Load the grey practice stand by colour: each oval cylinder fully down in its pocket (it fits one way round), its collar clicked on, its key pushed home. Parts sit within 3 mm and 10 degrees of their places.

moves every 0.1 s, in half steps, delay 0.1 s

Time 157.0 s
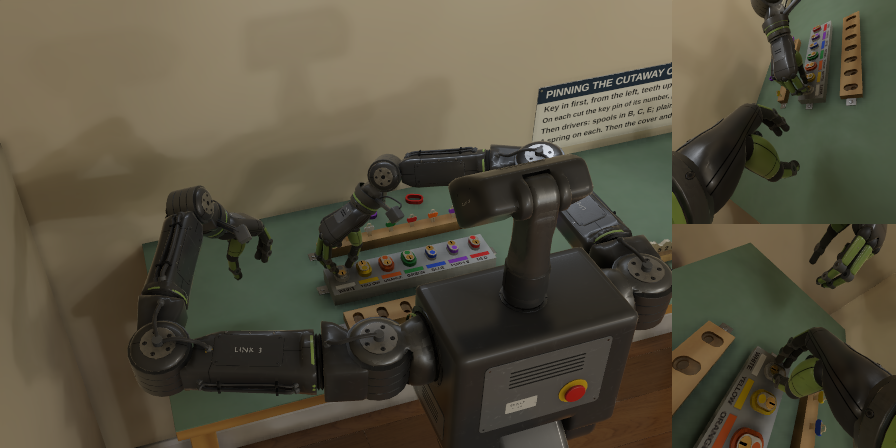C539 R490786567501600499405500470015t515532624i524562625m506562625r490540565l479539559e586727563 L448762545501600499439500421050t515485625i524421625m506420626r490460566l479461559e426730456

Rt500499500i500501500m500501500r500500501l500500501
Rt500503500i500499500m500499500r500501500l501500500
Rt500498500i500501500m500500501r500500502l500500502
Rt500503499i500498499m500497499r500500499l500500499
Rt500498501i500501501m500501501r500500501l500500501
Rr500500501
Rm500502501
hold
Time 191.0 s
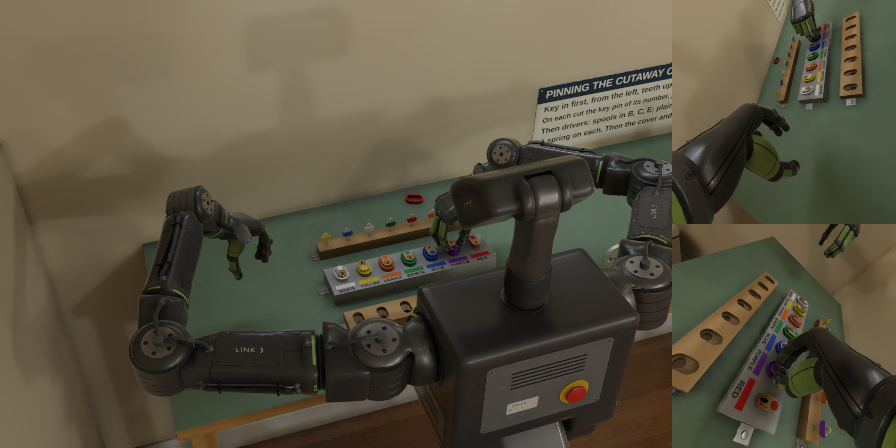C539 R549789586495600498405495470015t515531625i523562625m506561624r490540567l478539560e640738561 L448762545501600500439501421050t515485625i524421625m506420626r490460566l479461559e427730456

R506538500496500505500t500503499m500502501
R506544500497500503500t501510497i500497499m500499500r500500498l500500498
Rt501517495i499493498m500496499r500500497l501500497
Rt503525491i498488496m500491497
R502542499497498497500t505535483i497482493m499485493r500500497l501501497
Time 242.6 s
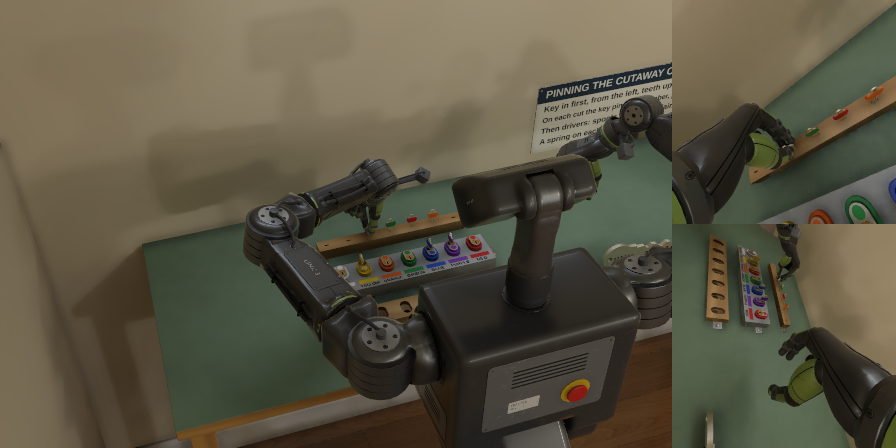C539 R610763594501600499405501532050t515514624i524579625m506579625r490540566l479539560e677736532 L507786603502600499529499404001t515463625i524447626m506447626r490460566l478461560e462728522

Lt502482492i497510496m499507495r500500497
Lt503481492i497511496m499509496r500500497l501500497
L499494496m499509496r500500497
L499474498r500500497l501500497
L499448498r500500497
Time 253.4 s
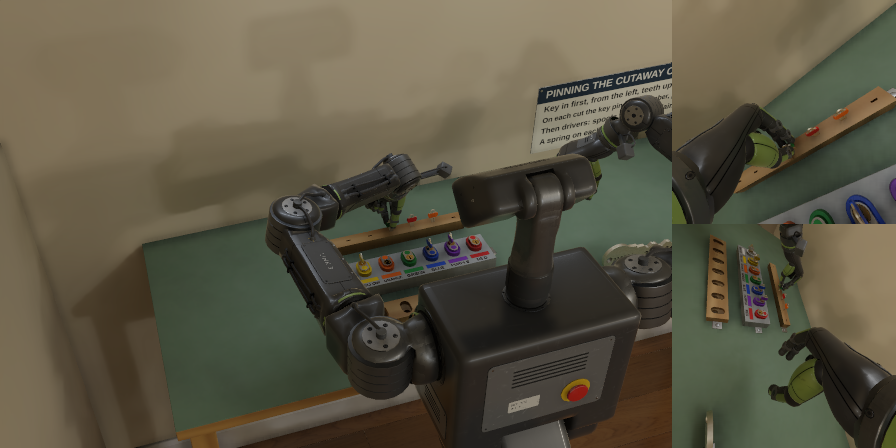C539 R610763594501600499405501532050t515514624i524579625m506579625r490540566l479539560e677736532 L519787606503600498528498404001t515462625i524447627m506446626r490460566l479461560e471728527

Lt501485494i498508496m500505496r500500497l500500497
Lt502479491i497510495m499507495l501500497
Lr500500497
L499492496i497511495m499510495r500500497l501499497e504490501
L499468498
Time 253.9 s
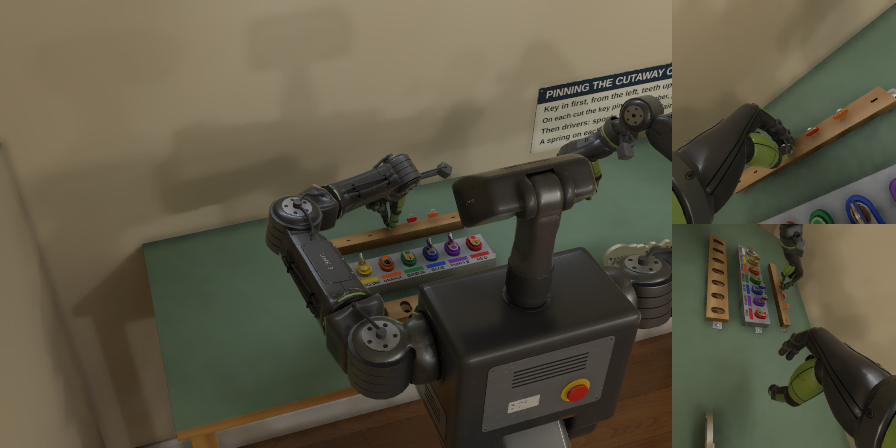C539 R610763594501600499405501531050t515514624i524579625m506579625r490540566l479539560e677736532 L519786606503600498528498404000t515460624i524447626m505446625r490460562l479461556e471727527

L499440496i497511496r500500497l500500498
L502426488502506501500t503481492r500500497l500500498
L507430477500516500500
L509452471501542498500
L508476465501566498500i497512495r500499498l500499498e450498470
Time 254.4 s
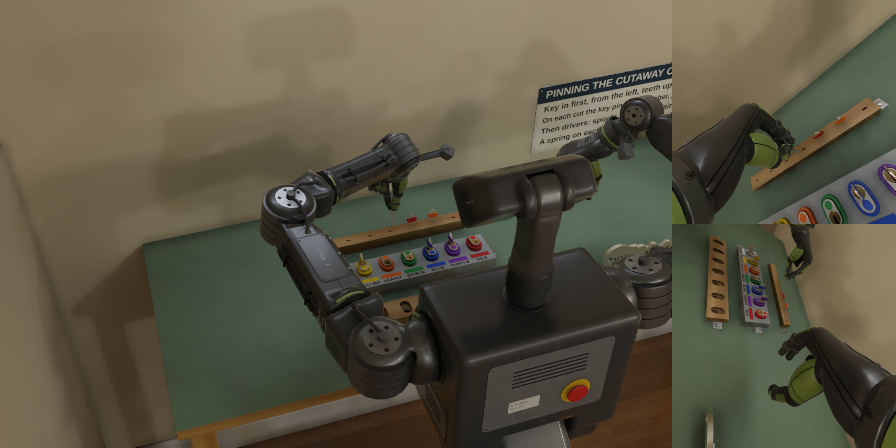C539 R610763594501600500405501532050t515514624i524579625m506579625r490540566l479539560e677736532 L521771602503600499513499401000t515460624i524447626m505446625r491460559l479460553e467720524

L511490457502576499500
L514490454502578499500
L515492450501578498500m500509496r499499499l500499499
L515492450501578498500
L517492451502578499500
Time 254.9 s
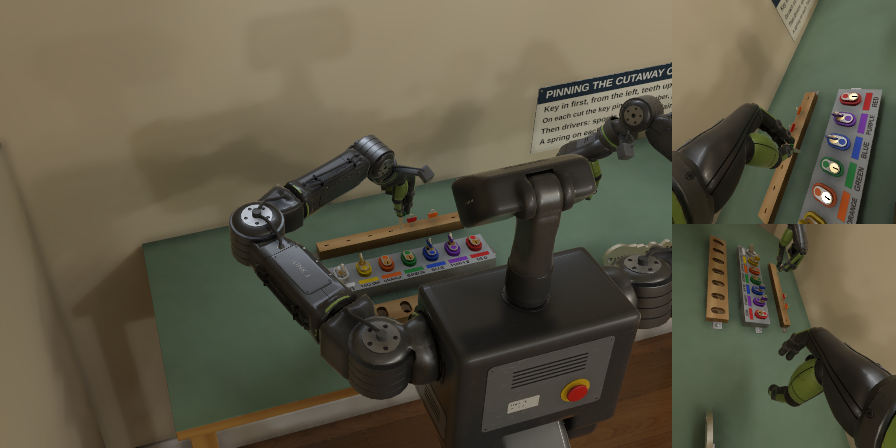C539 R610763594501600499405501531050t515514624i524579625m506579625r490540566l479539560e677736532 L525768590503600499443501417000t515460624i524448626m506446625r490458556l478459551e455725517

L517492451502578499500r500498499
L514494454500572500500
L513494458500566500500
L509496469500548500500
L506496481500530500500e508506507
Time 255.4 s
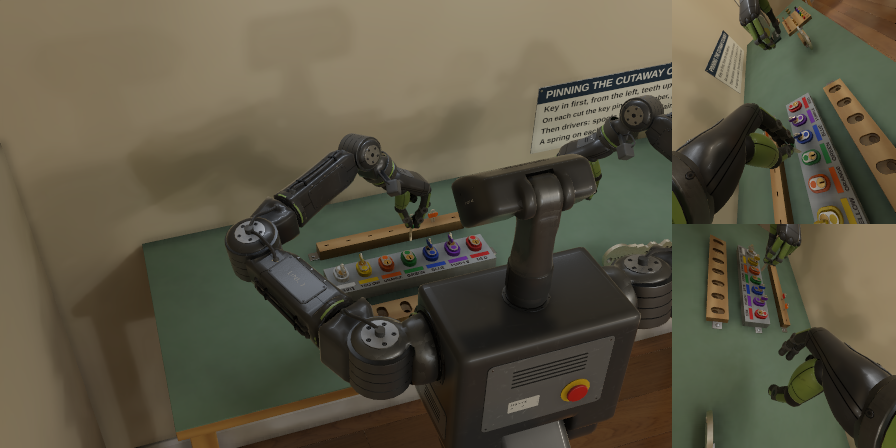C539 R610763594501600499405501532050t515514624i524579625m506579625r490540566l479539560e677736532 L529767579503600499406503466000t515460624i524448626m506446625r490457556l478459551e456732517

L501498490500516500500e505498504
L499498496
hold
hold
L493512494499490496500
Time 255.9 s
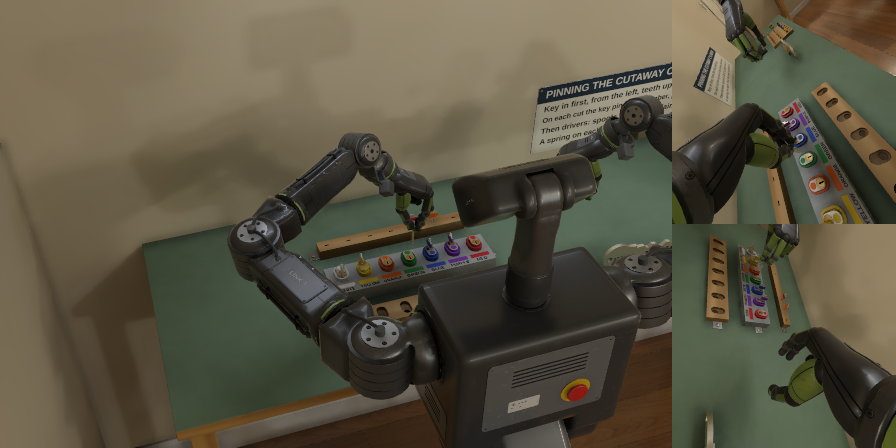C539 R610763594501600499405501532050t515514624i524579625m506579625r490540566l479539560e677736532 L529767578503600499404503472000t515460624i524448626m506446625r490457556l478459551e456732518

L488526492498482491500
L488532492
L493528496501496496500
L499524498
L501518498
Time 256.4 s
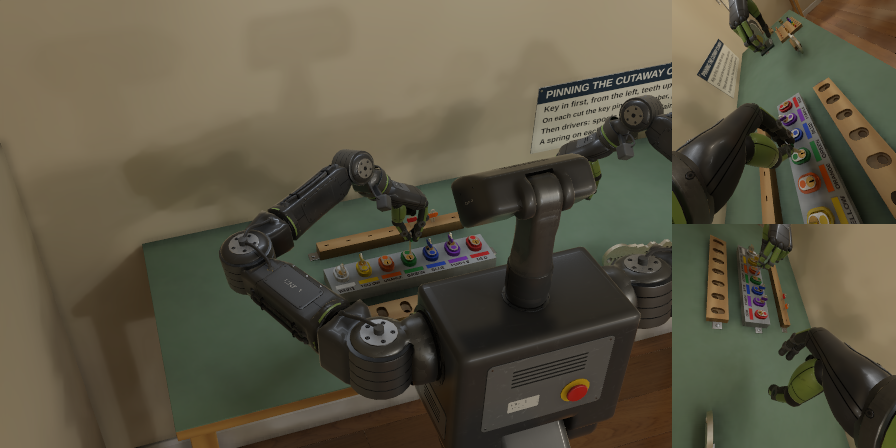C539 R610763594501600499405501531050t515514624i524579625m506579625r490540566l479539560e677736532 L527774577508600499407507464000t515460624i524448626m506446625r490457556l478459551e452737515

L499514498
L499510498
L499506498
hold
hold
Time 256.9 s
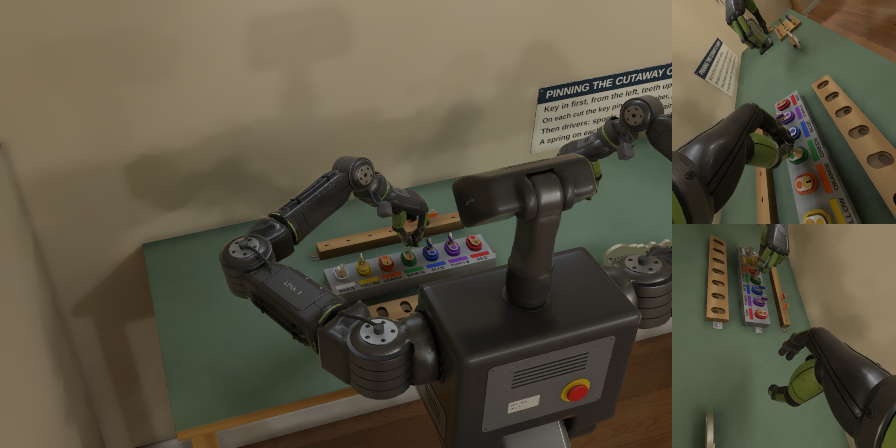C539 R610763594501600499405501532050t515514624i524579625m506579625r490540566l479539560e677736532 L528777577508600499407507464000t515460624i524448626m506446625r490457556l478459551e452739514

hold
L499504496498500501500t506469484i495518491m499515491r500500501l500500501
L498508493t509455470i493526485m498523485
L497514495498500499500t509452466i492527484m498525483
L497518495t510452465
L497520497t510453466i491527484r500500499l500500499
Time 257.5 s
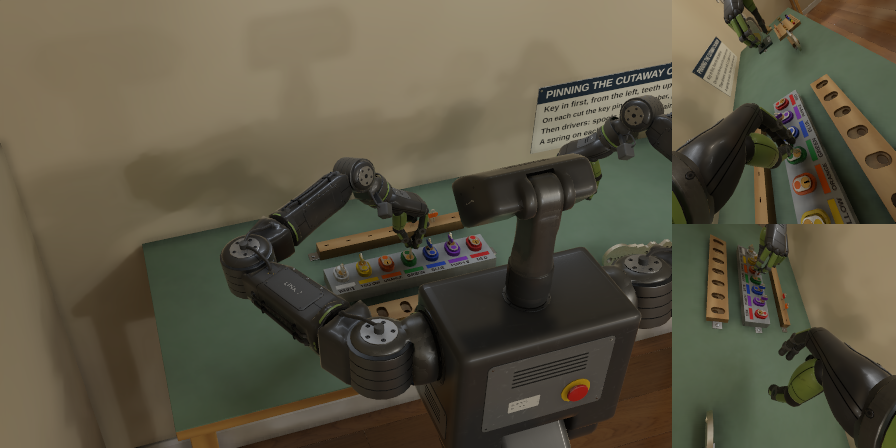C539 R610763594501600499405501532050t515514624i524579625m506579625r490540566l479539560e677736532 L528778577508600498407507464000t514459624i524448626m506447625r490457557l478459552e452740514

L497520497
L499522498
L499522498
L497522495
L497524495
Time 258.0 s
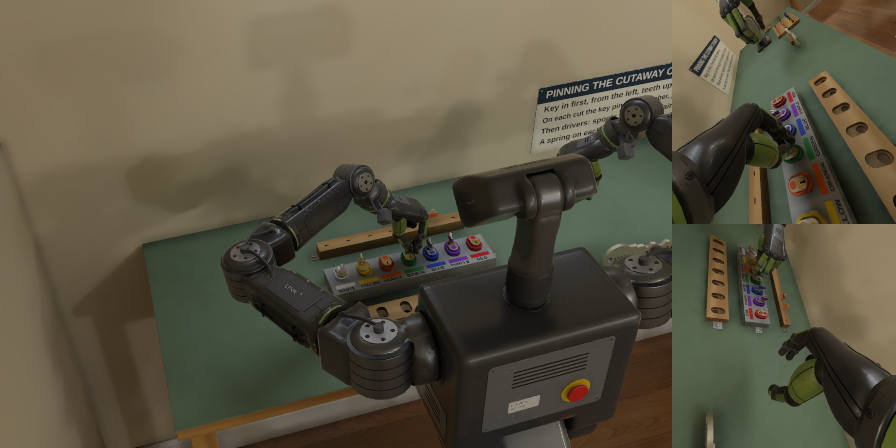C539 R610763594501600500405501531050t515514624i524579625m506579625r490540566l479539560e677736532 L528782577508600498407507464000t515459623i524448626m506447625r490457556l478459551e452742514

L499524498e503504503
L499524498
L499524496
L497526495
L497526497
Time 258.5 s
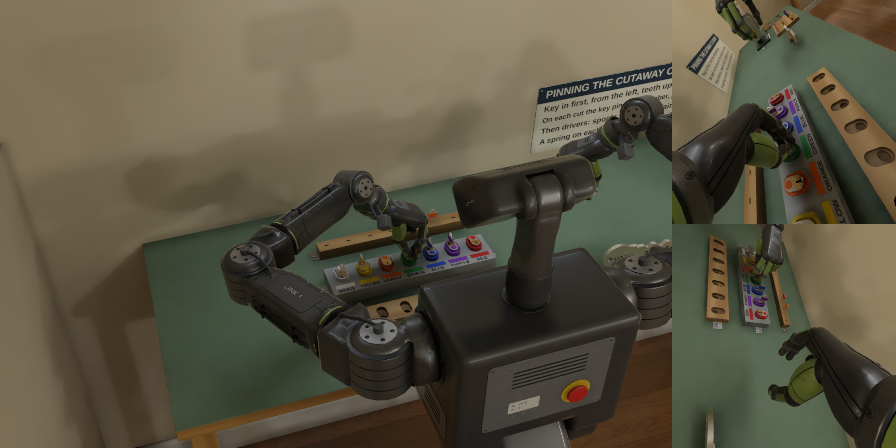C539 R610763594501600500405501531050t515514624i524579625m506579625r490540566l479539560e677736532 L528784577509600499407508464000t515459623i524448626m506447624r490457556l478459551e452742514

L499526498
hold
hold
L497514497
L497504497t506462477i493521489m498518489
L499502498t502486495i498507497m499507497
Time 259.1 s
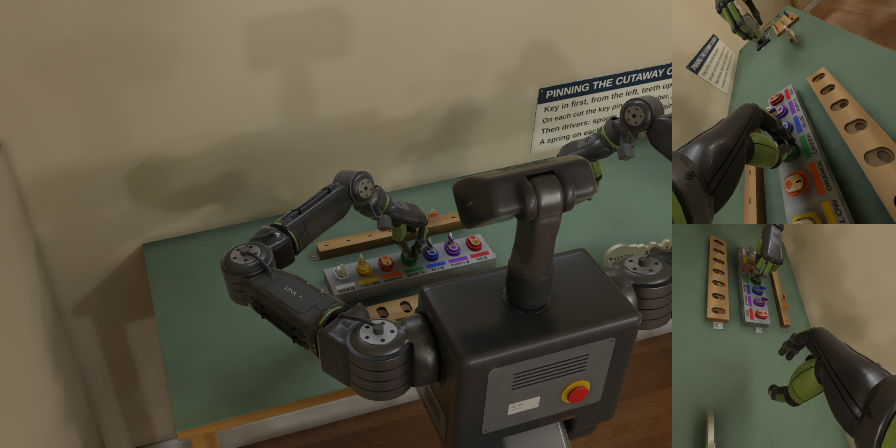C539 R610763594501600499405501532050t515514624i524579625m506579625r490540566l479539560e677736532 L528784577508600498407507464000t515459623i525448626m506447624r490457556l478459551e452742514

Lt500501500i500499500m500499500
Lt500503500i500497500m500497500
Lt500504500i500496500m500496500
Lt500509500i500488500m500491500r500502504l501501503
Lt500509500i499490499r500501504
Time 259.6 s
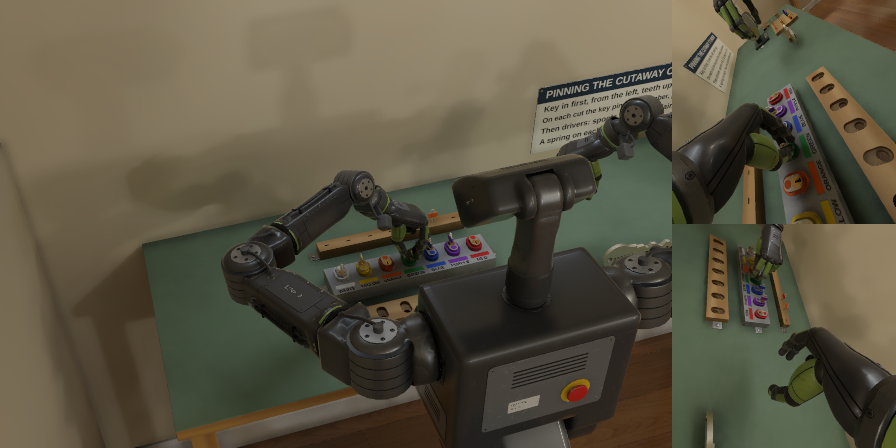C539 R610763594501600499405501532050t515514624i524579625m506579625r490540566l479539560e677736532 L528785577508600498407507464008t515465624i525442626m506441625r490458557l478459551e452742514

Lt500505500i499494499m500495500r500502507l501502506
Li499499500l500501503
Lr500500503
Lr500500502l500500502
Lr500500502
hold
Lr500500502l500500502
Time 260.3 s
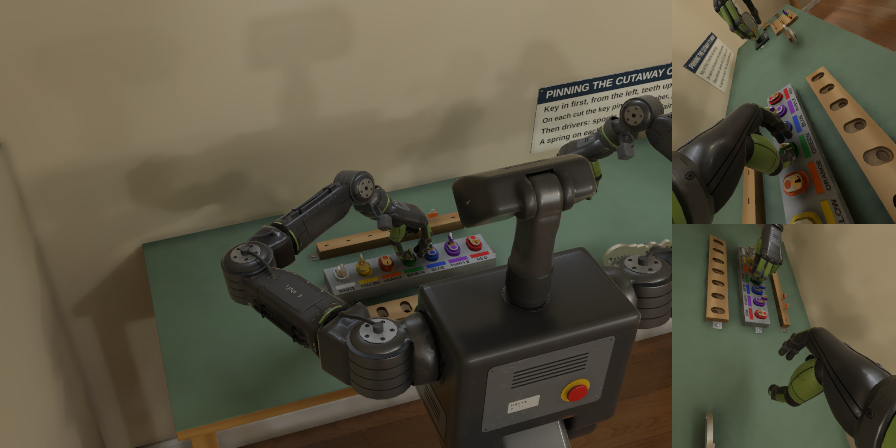C539 R610763594501600499405501532050t515514624i524579625m506579625r490540566l479539560e677736532 L528785577508600498407507464018t515470624i524436625m506436625r490459565l478461558e452742514

hold
L499494498l501500501
L501470502500500506500
L505446510501498511500
L511444520501484511500
Re499500504 L514456531502468509500e520450518
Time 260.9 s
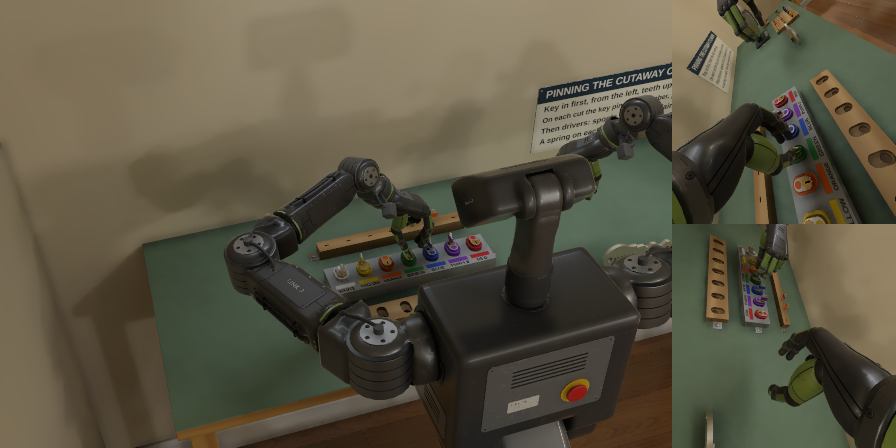C539 R610763594501600499405501531050t515514624i524579625m506579625r490540566l479539560e677736532 L529777579502600498409501460018t515470624i524436625m506436625r490459566l479461559e455736517

L516470538501448504500
L516482543500434500500
L521488548500428500500
L525488556502426501500e551458530
L526488558502426501500e565458534
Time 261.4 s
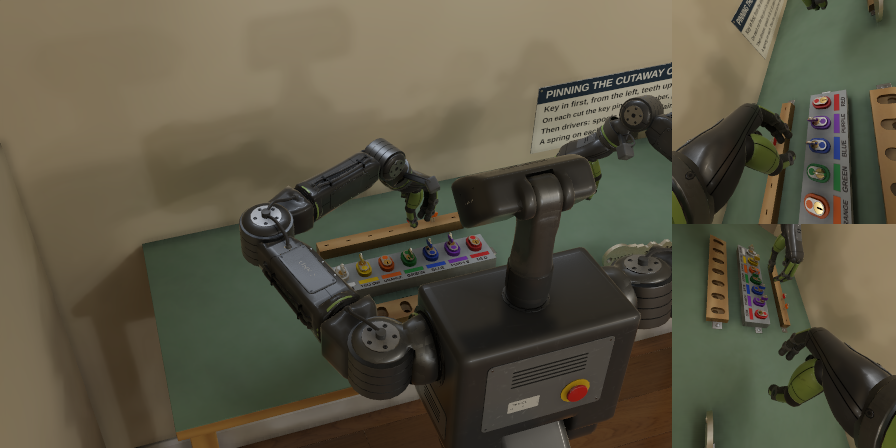C539 R610763594501600499405501532050t515514624i524579625m506579625r490540566l479539560e677736532 L534772592500600498446498416018t515470624i524436625m506436625r490459566l479461559e463724522

L526488560502426499500e573466535
L524490558502426499500e583476536
L522492553502426501500e592484534
L517496541502430501500e590488527
L514502529502438501500e581506522
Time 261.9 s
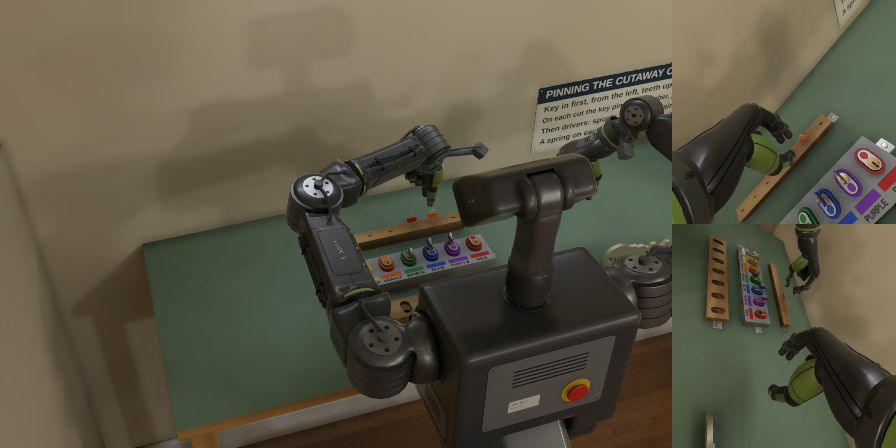C539 R610763594501600499405501532050t515514624i524579625m506579625r490540566l479539560e677736532 L541770607502600499511498401018t515470624i524436625m506436625r490459566l479461559e485718531

L511514524500460500500e561530518
L510530524e540546514
L506540516e524552511
L502540507502500501500e509546505
L500524500e507526504
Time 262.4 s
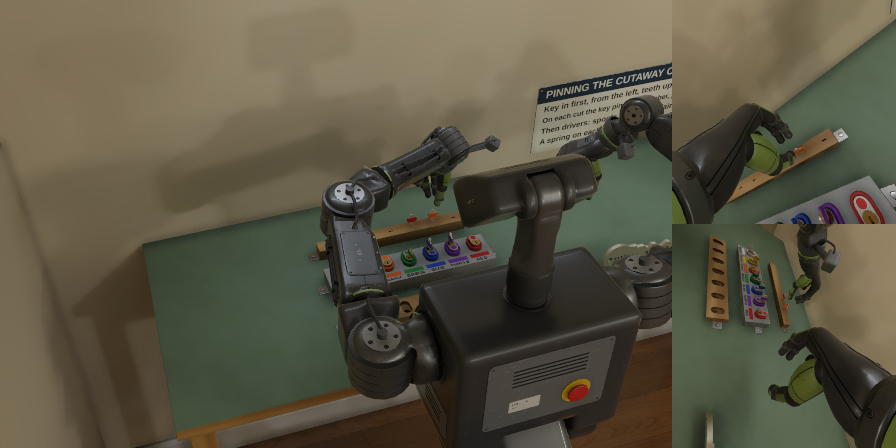C539 R610763594501600499405501532050t515514624i524579625m506579625r490540566l479539560e677736532 L543779613502600498529498404018t515470624i524436625m506436625r490459566l479461559e494728534

Le504510501
L501498496
hold
L499502498
L497512497
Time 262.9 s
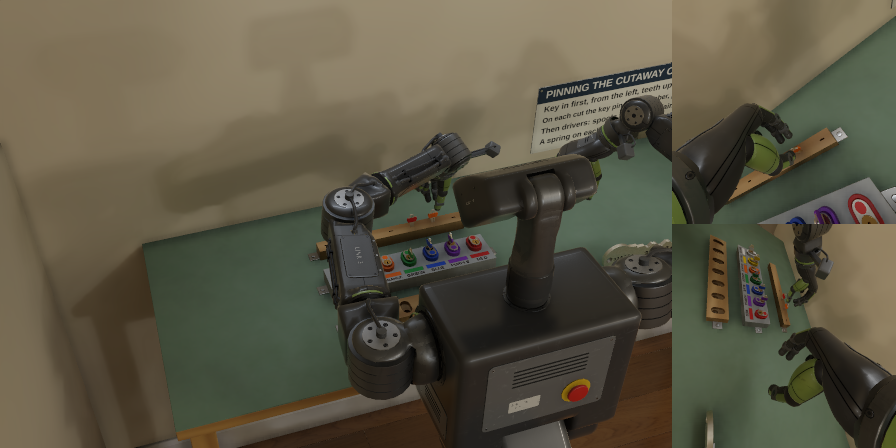C539 R610763594501600499405501532050t515514624i524579625m506579625r490540566l479539560e677736532 L543780613502600499529498404018t515470624i524436625m506436625r490459566l479461559e495730534

L497524495
L497528495501500498500
L499526496
L499516496
hold
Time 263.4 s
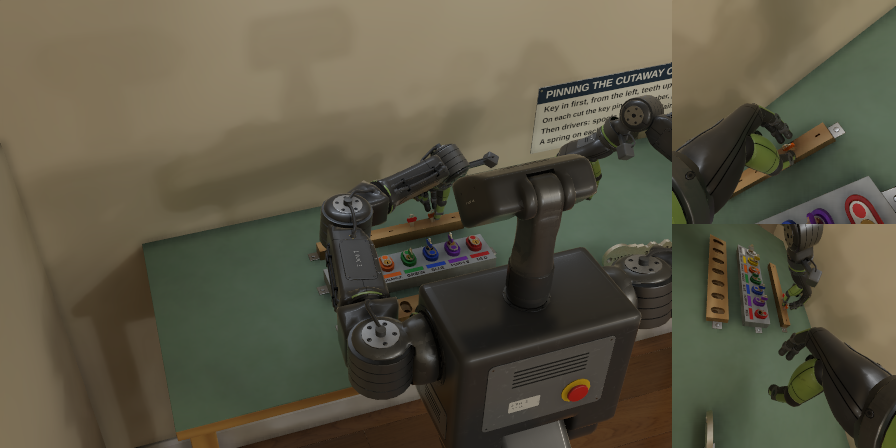C539 R610763594501600499405501532050t515514624i524579625m506579625r490540566l479539560e677736532 L543787613503600499529498404018t515470624i524436625m506436625r490459566l479461559e494733535

hold
L497498497t500497501i500505500m500504501
hold
Lt500496500i500506500m500505500
Lt500494500i500506500m500506500
Li500506500m500506500
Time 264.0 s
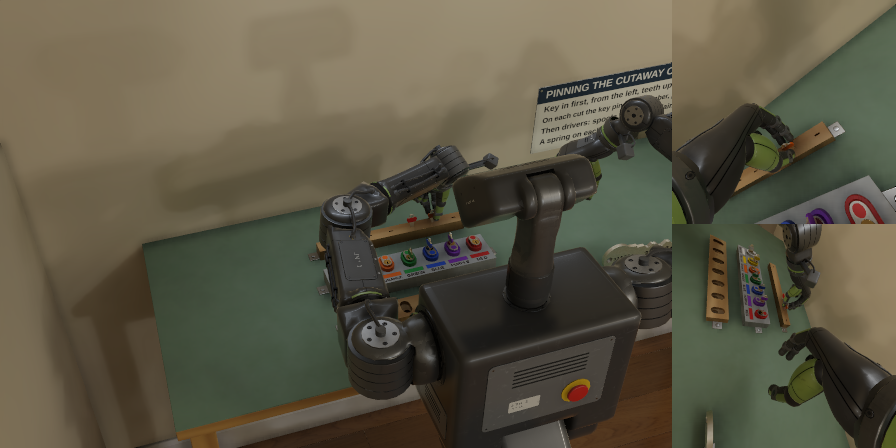C539 R610763594501600499405501532050t515514624i524579625m506579625r490540566l479539560e677736532 L543787613503600499529498404008t515465624i524443626m506442626r490459566l479461559e494733534

Lt500495500i500506500m500506500
Lt500495500i500505500m500506500
Lt500497499i499503499m500502499
Lt501492497i498505497m500504497r500500499
Lt502484494i497508496m499507495r500500497l500500497
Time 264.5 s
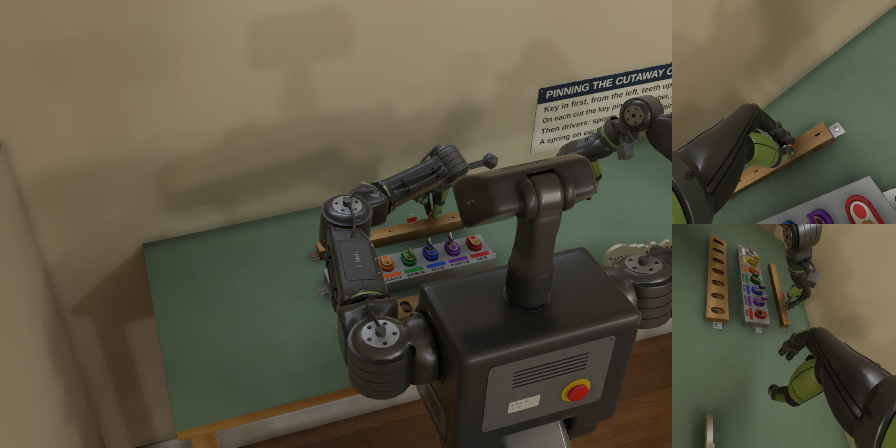C539 R610763594501600499405501531050t515514624i524579625m506579625r490540566l479539560e677736532 L543787613503600499529498404000t515462625i524448626m507446626r490459566l479461559e494733534

Lt502479491i498510495m499510494
Li498509495m499509495r500500497
Lm499508496r500500497l501499498
Ll501499498
Lr500500497l500499498
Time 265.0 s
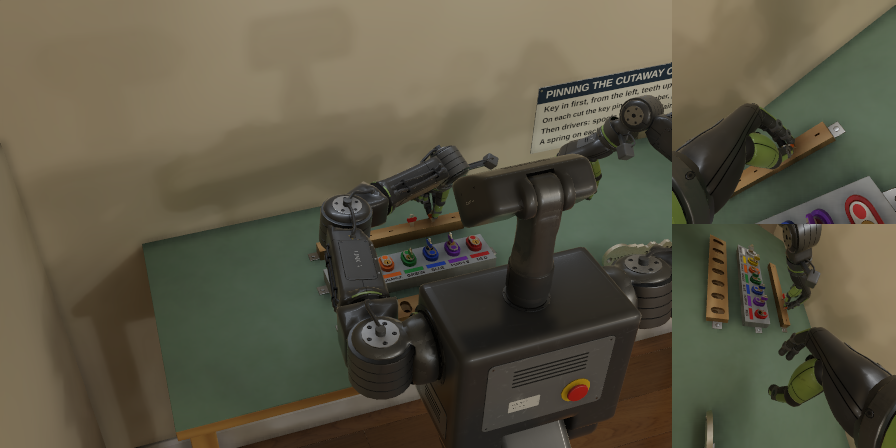C539 R610763594501600499405501531050t515514624i524579625m506579625r490540566l479539560e677736532 L543787613503600499529498404000t515460624i524447625m506447625r490459562l479460555e494733534

L499492498
L501470498t502482493i497511496r499500497l500500498
L499444498
L495426490r500499497l500499498
L487422481498504499500
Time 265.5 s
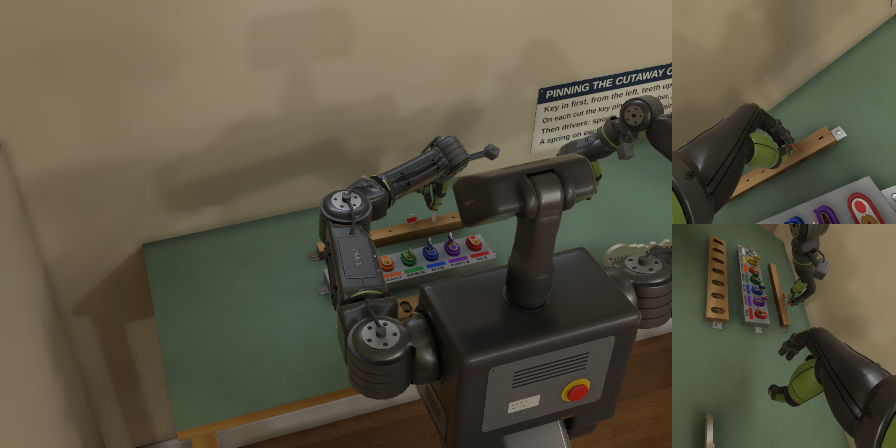C539 R610763594501600499405501532050t515514624i524579625m506579625r490540566l479539560e677736532 L543777612503600499529498404000t515460624i523447626m506447625r490459558l479459552e493729534

L481440473500524500500
L475466465501546498500r499499499l500499499
L466484454501562498500
L462492445501570498500
L458496437501574498500
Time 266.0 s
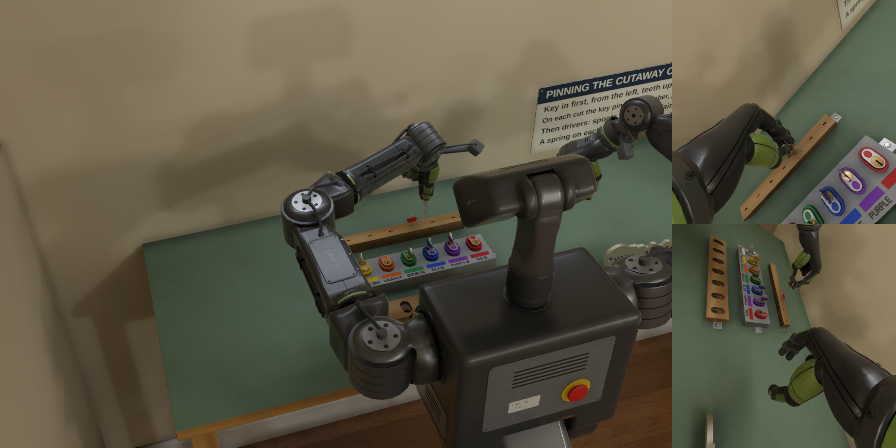C539 R610763594501600499405501531050t515514624i524579625m506579625r490540566l479539560e677736532 L536768602503600499485499401000t515460624i523447626m506447625r490458556l478458551e472728528

L459496435501574498500
L457498435501574498500
L456498437502574499500
L456498437501574498500
L458498437500572500500
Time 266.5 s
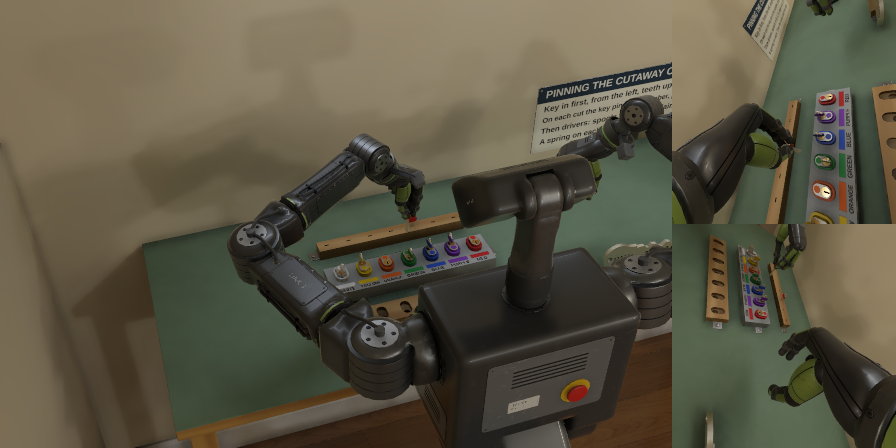C539 R610763594501600499405501532050t515514624i524579625m506579625r490540566l479539560e677736532 L524767585503600500425502434000t515460624i523447626m506447625r490458556l478458551e453735516

L464498445500564500500
L470498453500554500500e486512485
L477498466498538499500e493504494
L485498479498524499500e497500497
Le500500500
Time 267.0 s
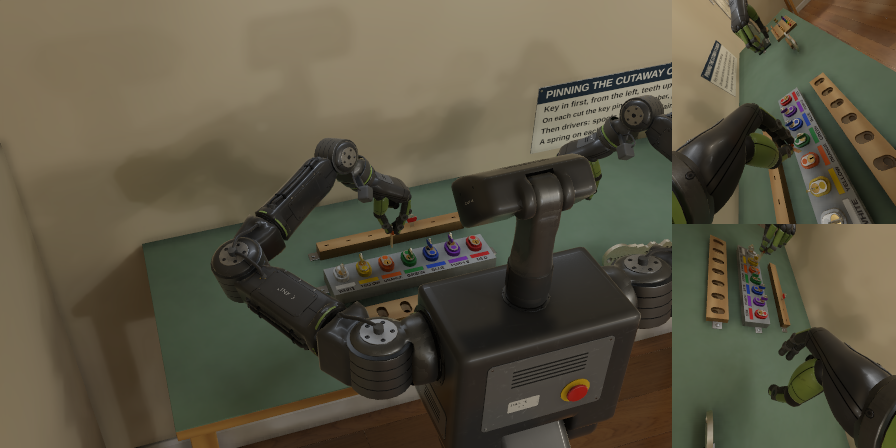C539 R610763594501600499405501532050t515514624i524579625m506579625r490540566l479539560e677736532 L517767575503600500404503471000t515460624i523447626m506447625r490458556l478458551e449738512

hold
L499498498
hold
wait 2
L493514494504502499500
L488530490507504496500
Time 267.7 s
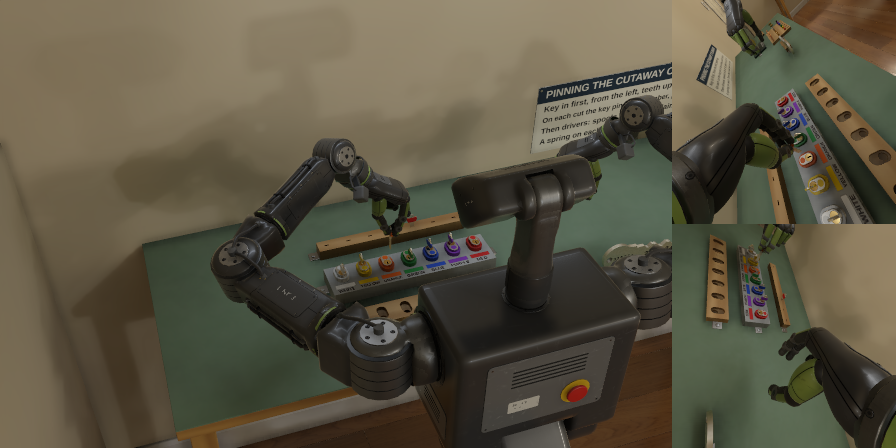C539 R610763594501600499405501531050t515514624i524579625m506579625r490540566l479539560e677736532 L517768574503600501404503473000t515460624i523447626m506447625r490458556l478458551e449739511

L490534491
L493528494
L499522496
L501518498
L501514498
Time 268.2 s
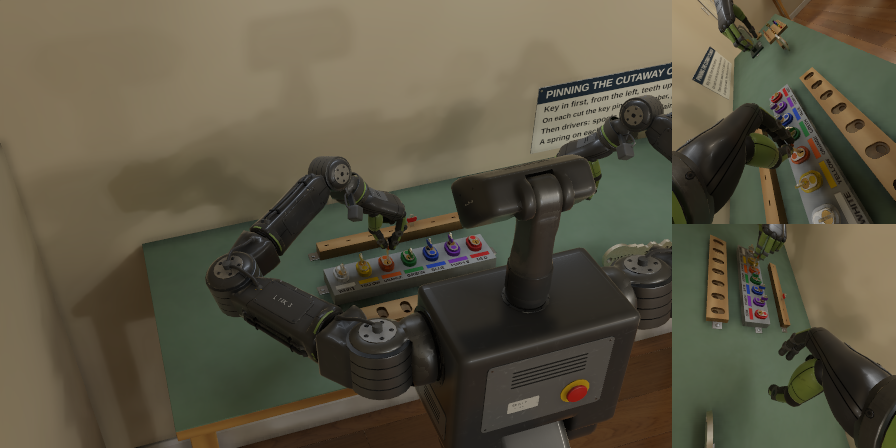C539 R610763594501600499405501531050t515514624i524579625m506579625r490540566l479539560e677736532 L516776573505600502404505474000t515460624i523447626m506447625r490458556l478458551e447744508

L499510498
hold
hold
hold
L499506498t504469484i496518491m499514492l501501501
L499508496498500499500t507455470i494526485m498522486r500499501
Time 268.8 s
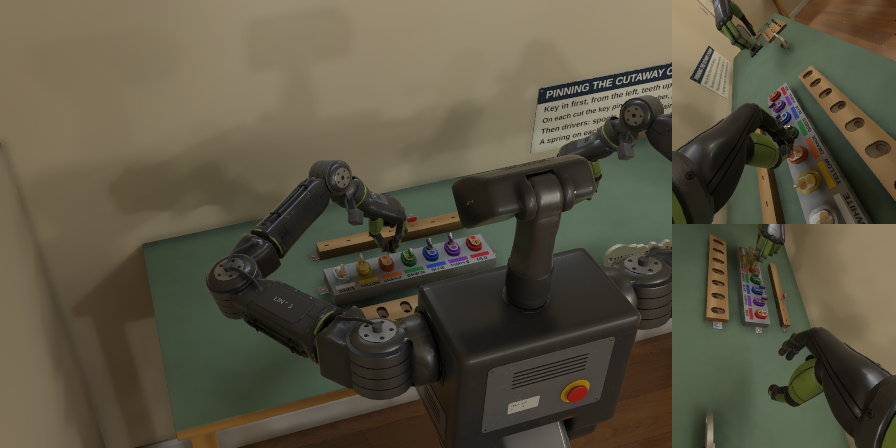C539 R610763594501600499405501532050t515514624i524579625m506579625r490540566l479539560e677736532 L516777573505600503404505474000t515460624i523447626m506447625r490458556l478458551e447745508

L499512496t508453467i493527484m498524485r500499500
L497516495t509453466m498524484l500500499
L497520495
L497520497t509454467
L497520497
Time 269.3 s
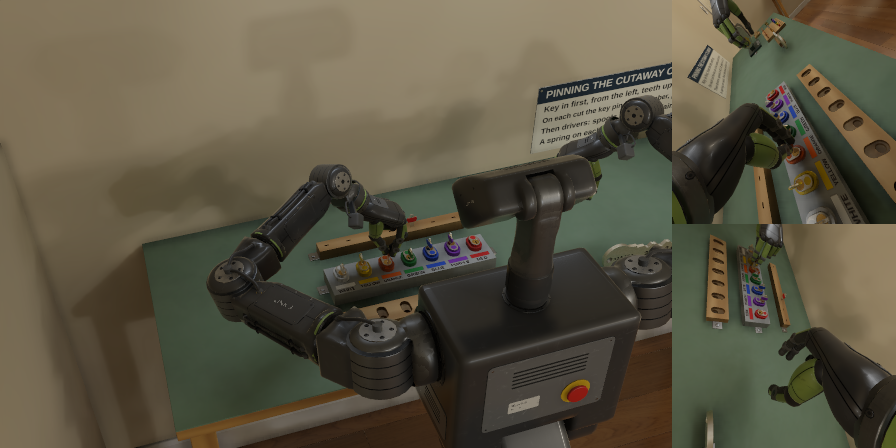C539 R610763594501600499405501532050t515514624i524579625m506579625r490540566l479539560e677736532 L516780573505600502404506474000t514459623i524448625m506447625r490457556l478458551e447746508

L499522498
L499522496
L499522496
L499522496
L499522498
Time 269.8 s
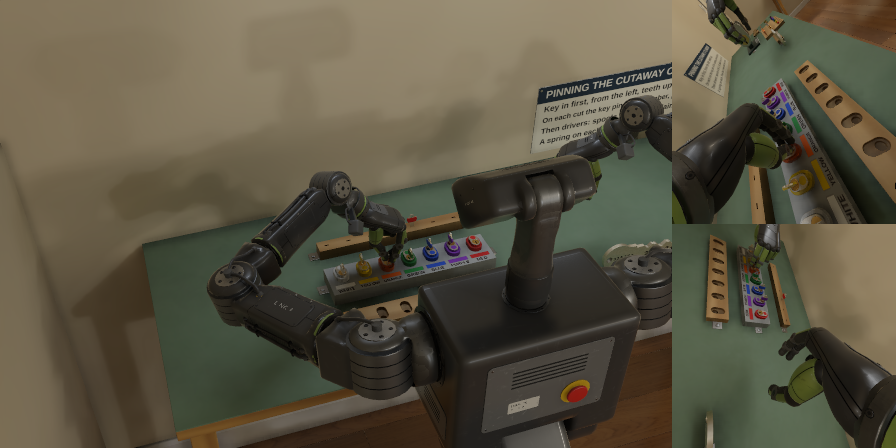C539 R610763594501600499405501531050t515514624i524579625m506579625r490540566l479539560e677736532 L516784573505600502404506473000t514459623i524448625m506447625r490457556l478458551e447748507

L499524498
L499530496
Lt509453466m497524484
hold
hold
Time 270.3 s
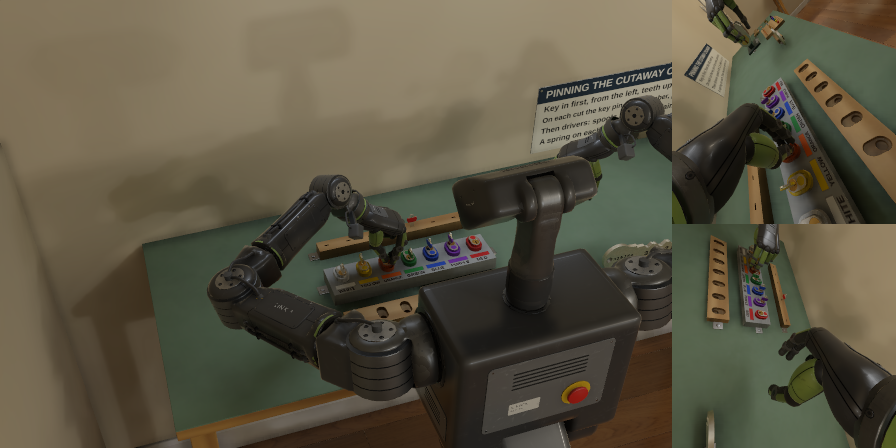C539 R610763594501600500405501531050t515514624i524579625m506579625r490540566l479539560e677736532 L516784573506600504404507473000t514459623i524448625m507447624r490457556l478458551e447749507

L497516497
L497504497t506462478i494520490m498519489
L499502498t502486495i498507497m499507497
Lt500501500i500499500m500499500
Lt500503500i500497500m501497500
Lt500504500i500495500m500495500
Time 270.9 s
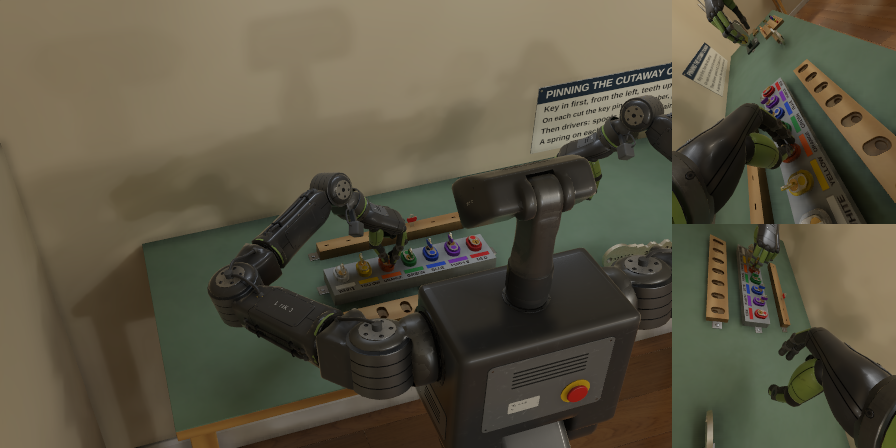C539 R610763594501600499405501532050t515514624i524579625m506579625r490540566l479539560e677736532 L516784573505600502404506473000t514461624i524447626m506446625r490457556l478458551e447749508

Lt500509500i501489499m500491500r500501502l500501504
Li499491499r500502506l500501503
Lt501505500i499494500r500501505l501502506
Li499499500m500499500l501500503
Lr500500502l500499503
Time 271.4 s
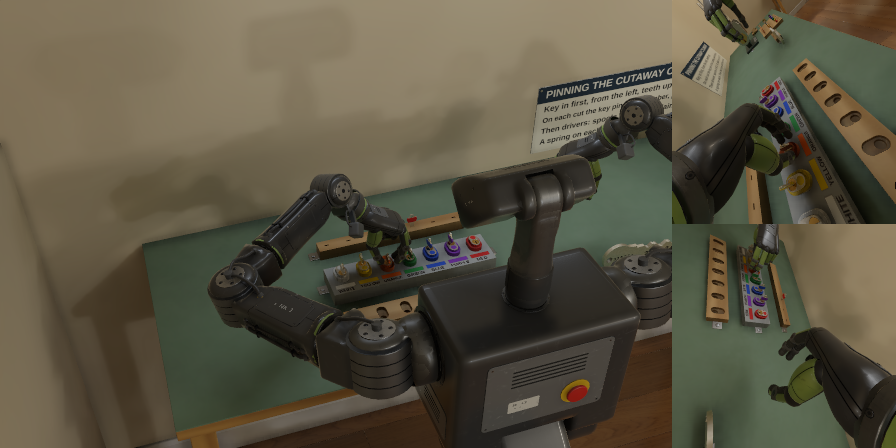C539 R610763594501600499405501531050t515514624i524579625m506579625r490540566l479539560e677736532 L516785573505600502404505473018t515470624i524436625m507436625r490459561l478460556e447749508

Li500501500r500500502l500500502
Lr500500502
Lr500500502
L499494498l501500501
L501468502497500503500l501500501e505472512
L503444509496498507500r500501501e512458522
